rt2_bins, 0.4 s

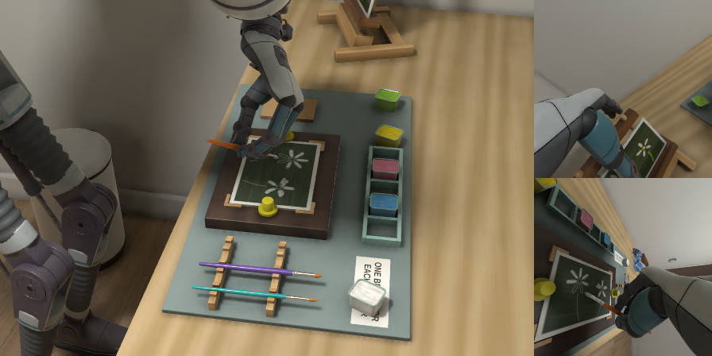R 528 -101 104, -36 -54 -76, 83 -56 0, 4, tips 22 44 153, 34 67 154, 9 69 154. L 636 472 222, 0 0 -100, -100 0 0, 119, tips 21 13 152, 30 -130 154, 6 -130 154. Camera 833 -976 781, -23 74 -63, 96 29 -1

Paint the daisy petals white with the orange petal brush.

0 131 129 121 128 128 128 255 128 128 128 128 128 128 128 128 128 128 128 128 128 128 128 0 128 128 128 128 128 128 128 128 128
